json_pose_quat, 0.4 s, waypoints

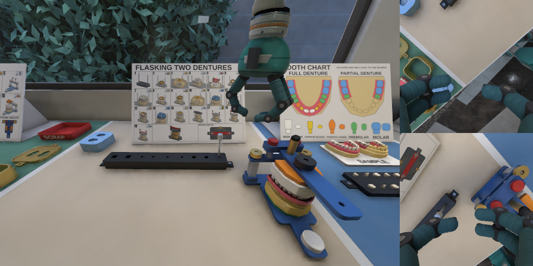R 479 -115 957, -1 0 -100, -70 -71 1, 21, tips 0 -19 128, 12 19 130, -12 19 130. L 328 356 1039, 0 -1 -100, -74 -67 1, 39, tips 0 28 129, 12 -28 130, -12 -28 130. Base. Head 0 28. Camera 200 0 1069, 88 0 -47, 0 -100 0
{"right": {"position": [0.479, -0.115, 0.957], "rotation": [0.003, 0.926, -0.378, -0.003], "gripper": 0.021, "thumb": [0.000, -0.019, 0.128], "index": [0.012, 0.019, 0.130], "middle": [-0.012, 0.019, 0.130]}, "left": {"position": [0.328, 0.356, 1.039], "rotation": [0.005, 0.914, -0.406, 0.001], "gripper": 0.039, "thumb": [0.000, 0.028, 0.129], "index": [0.012, -0.028, 0.130], "middle": [-0.012, -0.028, 0.130]}, "base": [0.000, 0.000, 0.000], "head": [0.000, 0.488]}

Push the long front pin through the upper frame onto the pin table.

{"right": {"position": [0.504, -0.054, 0.931], "rotation": [0.002, 0.926, -0.379, 0.001], "gripper": 0.024, "thumb": [0.000, -0.021, 0.129], "index": [0.012, 0.020, 0.131], "middle": [-0.012, 0.020, 0.131]}, "left": {"rotation": [0.006, 0.914, -0.406, 0.001], "thumb": [0.000, 0.029, 0.129]}}
